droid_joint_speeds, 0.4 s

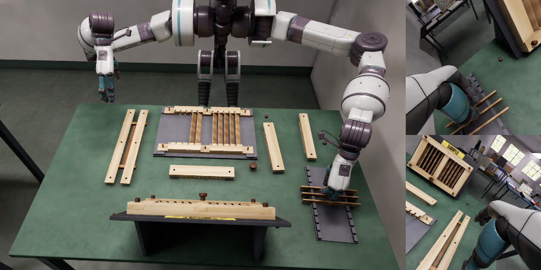R joints 32 70 37 134 77 -100 30, 501 -459 279, 0 0 -100, 100 0 0, 119, tips 21 -14 152, 30 130 154, 6 130 155. L joints 132 56 -107 83 88 -60 20, 849 399 102, -21 3 -98, -97 14 22, 9, tips 21 -43 153, 34 -72 155, 9 -73 155. Torso joints 376. Base. Camera 1409 -53 1055, -64 -2 -76, -3 100 0

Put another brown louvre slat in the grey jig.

[-0.01, -0.01, 0.00, 0.00, 0.00, 0.00, -0.01, 0.00, 0.000, 0.000, 0.000, 0.000, 0.000, 0.000, 0.000, 0.000, 0.000, -0.15, -0.01, -0.03, -0.17, -0.09, 0.21, 0.08, 0.93, 0.000, 0.000, 0.000, 0.000, 0.000, 0.000, 0.000, 0.000, 0.000, 0.002, 0.000, 0.000, 0.000]
